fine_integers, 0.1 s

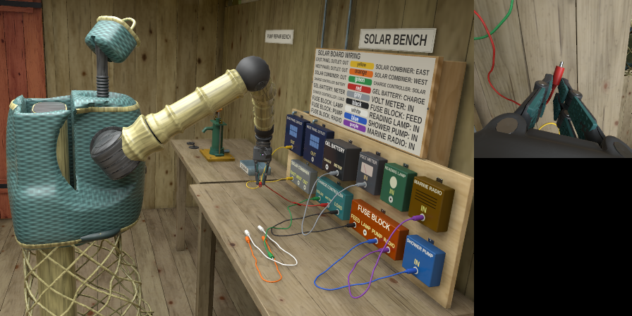R 715 27 136, -3 -8 -100, -90 44 -1, 14. Base. Camera -95 -1675 726, 36 90 -26, 93 -36 5
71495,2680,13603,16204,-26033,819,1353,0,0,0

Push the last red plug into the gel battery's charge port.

68711,269,16707,19487,-23603,971,0,10,0,2
